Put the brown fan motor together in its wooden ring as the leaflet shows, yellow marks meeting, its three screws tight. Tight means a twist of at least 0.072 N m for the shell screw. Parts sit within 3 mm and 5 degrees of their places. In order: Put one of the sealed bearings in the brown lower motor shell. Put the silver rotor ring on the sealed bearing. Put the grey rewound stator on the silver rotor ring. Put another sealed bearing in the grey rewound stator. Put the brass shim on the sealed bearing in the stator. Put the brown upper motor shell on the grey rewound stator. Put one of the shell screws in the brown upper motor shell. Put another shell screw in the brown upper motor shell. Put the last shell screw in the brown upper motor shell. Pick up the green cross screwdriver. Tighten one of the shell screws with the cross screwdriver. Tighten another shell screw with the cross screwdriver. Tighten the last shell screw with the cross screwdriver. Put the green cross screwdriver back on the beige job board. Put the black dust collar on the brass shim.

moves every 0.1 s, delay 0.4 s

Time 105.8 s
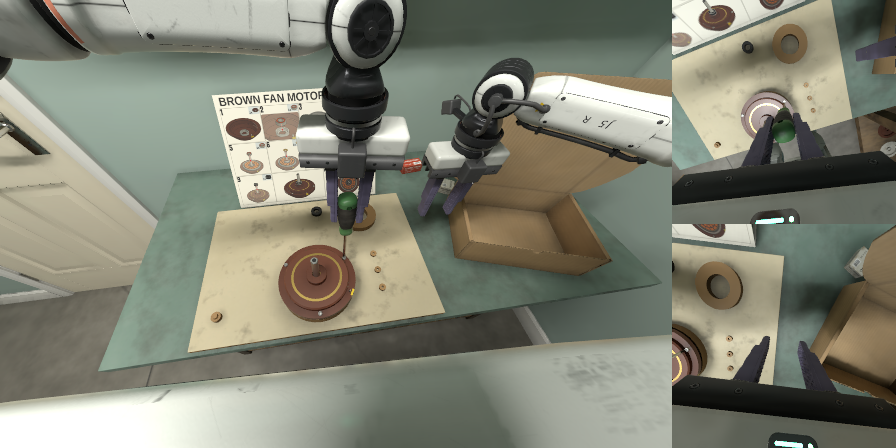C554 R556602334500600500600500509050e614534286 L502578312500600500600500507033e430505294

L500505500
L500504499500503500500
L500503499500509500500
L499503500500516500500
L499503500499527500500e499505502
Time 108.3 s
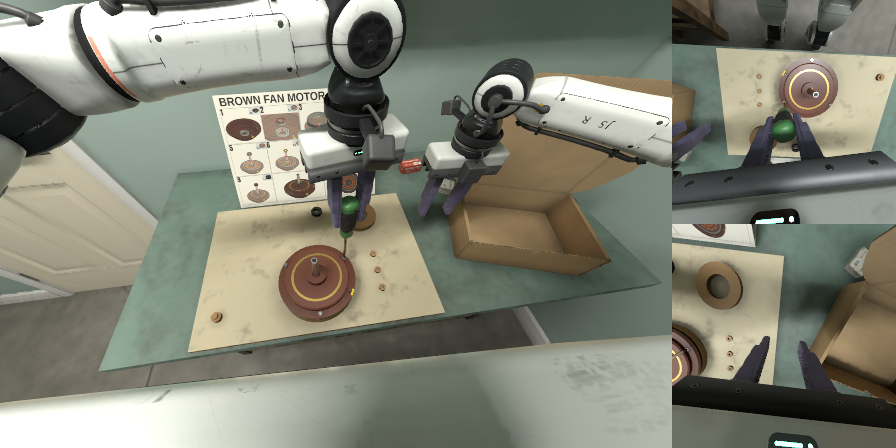C554 R556602334500600500600500509050e614534286 L503580312500600500402500478033e429518298

L500502500499555500500
L499502500500534500500
L499502500500513500500
hold
hold
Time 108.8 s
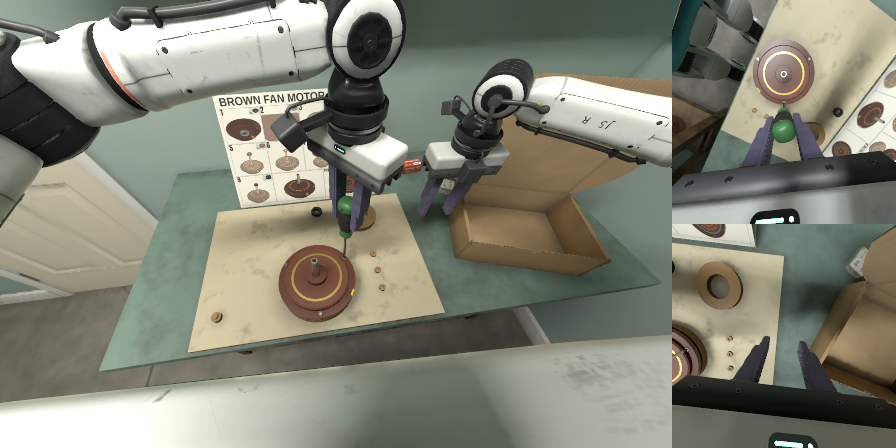C554 R556602334500600500600500509050e614534286 L503580312500600500436500577033e430521298

L500498500500493500500
L500495500500484500500
L500495500500467500500e500492499
L500497500500451500500e501491499
L500499501500445500500
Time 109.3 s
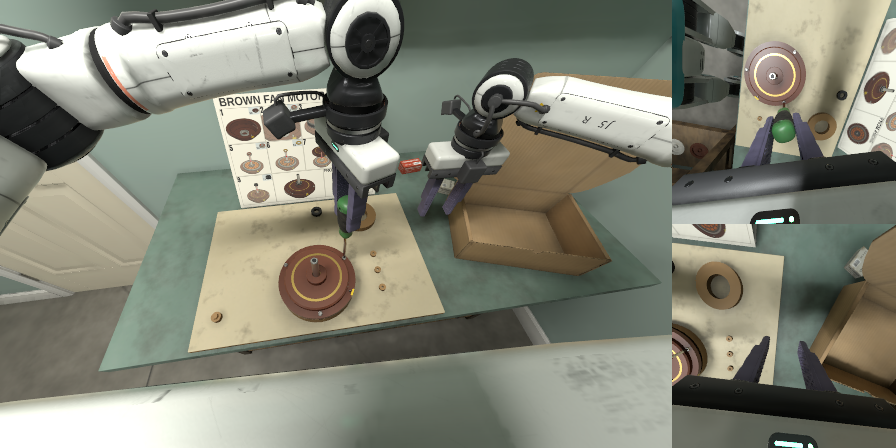C554 R556602334500600500600500509050e614534286 L502580312500600500452500588033e429522298

L500500501500444500500e500494499
L500500500500443500500
L500500500500443500500
L500500500500444500500e499491498
L499499500500444501500
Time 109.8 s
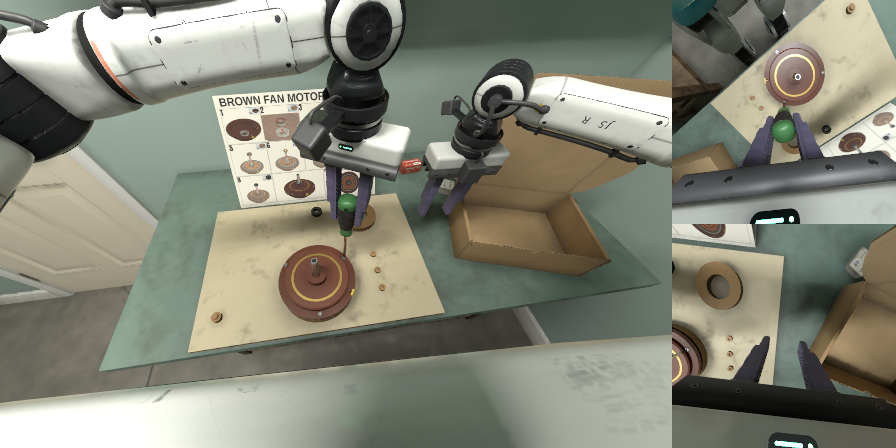C554 R556602334500600500600500509050e614534286 L503579312500600500404500527033e429520298

L500499500500443501500
L500500500500443500500e500492498
L500500500500443500500
L500499500500443500500
L500500500500444500500e500491498
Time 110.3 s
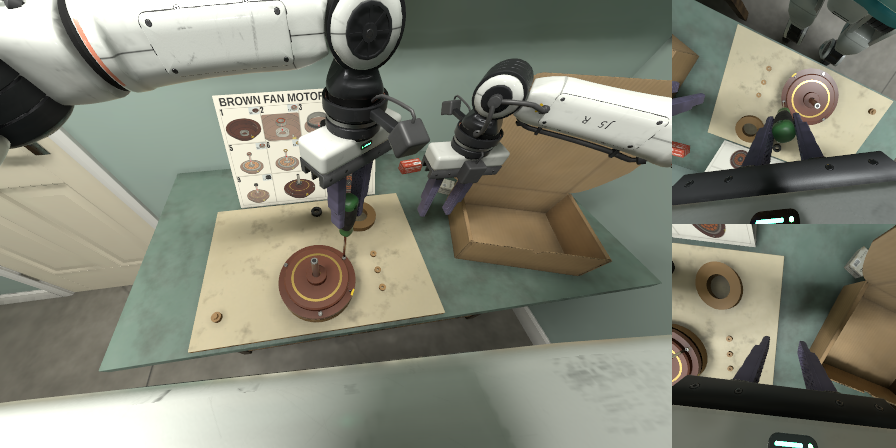C554 R556602334500600500600500509050e614534286 L502579312500600500431500427033e429516297

L500500500500444500500
L499500500500443500500
L500500499500443500500e501489496
L500500499500443500500
L500499500500444500500
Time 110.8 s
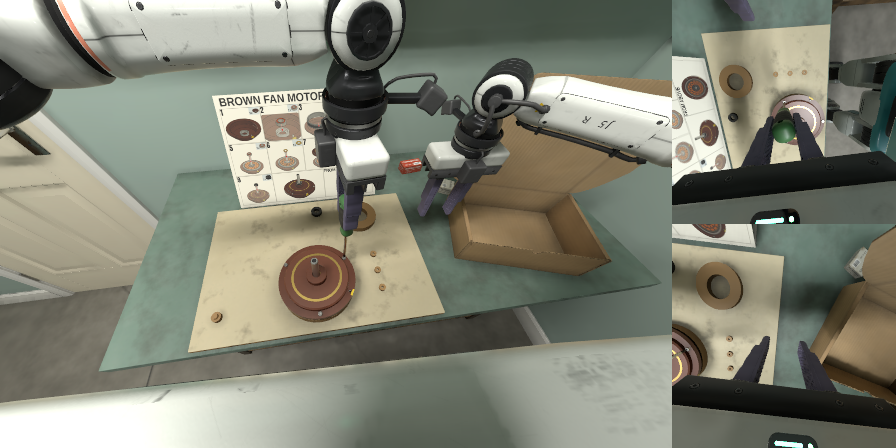C554 R556602334500600500600500509050e614534286 L502579312500600500542500409033e429511296

L499499500500444500500e502487496
L500500500500443500500
L500500500500443500500
L500500500500447500500e503488495
L500502500500468500500
